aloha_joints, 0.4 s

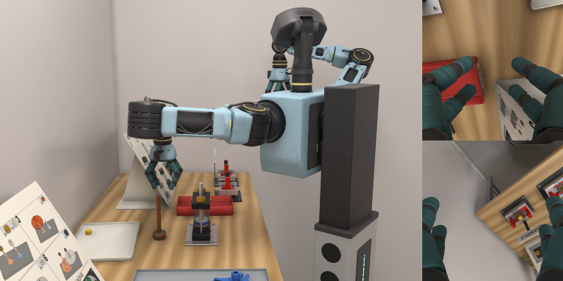R joints 14 120 14 116 -50 100 120, 331 -340 343, 0 0 -100, 0 100 0, 112, tips 19 -66 131, 19 66 131, -19 66 131, -19 -66 131. L joints 103 62 -105 119 -86 83 88, 416 226 118, 0 -1 -100, 85 53 -1, 39, tips 18 28 131, 19 -28 131, -19 -28 131, -19 28 131. Torso joints 706. Base. Camera -569 1173 522, 63 -76 -19, -77 -64 -1
[1.795, 1.074, -1.839, 2.072, -1.504, 1.448, 1.538, 0.35, 0.018, 0.028, 0.131, 0.019, -0.028, 0.131, -0.019, -0.028, 0.131, -0.019, 0.028, 0.131, 0.242, 2.100, 0.250, 2.026, -0.868, 1.750, 2.094, 1.00, 0.019, -0.066, 0.131, 0.019, 0.066, 0.131, -0.019, 0.066, 0.131, -0.019, -0.066, 0.131, 0.706, 0.000, 0.000, 0.000]

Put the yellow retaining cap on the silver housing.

[1.737, 1.281, -1.864, 1.848, -1.559, 1.426, 1.735, 0.35, 0.018, 0.028, 0.131, 0.019, -0.028, 0.131, -0.019, -0.028, 0.131, -0.019, 0.027, 0.131, 0.242, 2.098, 0.246, 2.032, -0.874, 1.746, 2.097, 1.00, 0.019, -0.066, 0.131, 0.019, 0.066, 0.131, -0.019, 0.066, 0.131, -0.019, -0.066, 0.131, 0.709, 0.000, 0.000, 0.000]
